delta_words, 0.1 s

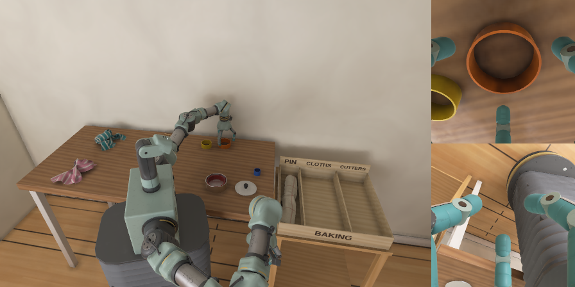R 128 838 550, -1 100 0, -98 -1 18, 49, tips 0 -32 146, 28 16 147, -28 16 146. L 36 981 1524, 0 100 0, 100 0 0, 103, tips 0 60 147, 51 -30 147, -52 -30 147. Base. Camera 1880, -1 55 83, 100 2 0

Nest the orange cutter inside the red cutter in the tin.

R right 0 tipaway 0t500500500i500500500m500500500 L left 1 down 13 tipaway 0 open 1t500499500i500500500m499500500 B500500500
